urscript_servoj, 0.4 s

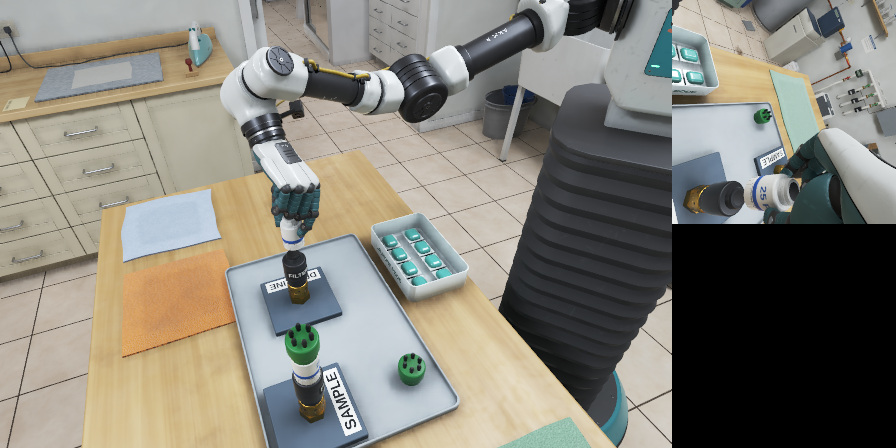R joints 54 41 55 68 -105 -100, 549 -480 209, 33 -3 -94, 10 100 1, 19, tips 15 22 124, 15 68 125, 6 45 63, -10 42 56, -22 41 51. Torso joints 429. Base. Camera 970 -123 656, -65 -42 -64, -51 86 -5
servoj([0.9507, 0.7108, 0.9586, 1.1795, -1.8247, -1.7498])
rq_move(204)
set_thumb([0.015, 0.022, 0.124])
set_index([0.015, 0.068, 0.125])
set_middle([0.006, 0.045, 0.063])
set_ring([-0.010, 0.042, 0.056])
set_little([-0.022, 0.041, 0.051])
set_torso([0.429])
set_base([0.000, 0.000, 0.0000])

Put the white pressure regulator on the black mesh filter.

servoj([0.9682, 0.7084, 0.9142, 1.1526, -1.8207, -1.7866])
rq_move(244)
set_thumb([0.016, 0.040, 0.120])
set_index([0.017, 0.052, 0.120])
set_middle([0.007, 0.045, 0.063])
set_ring([-0.011, 0.043, 0.056])
set_little([-0.021, 0.041, 0.052])
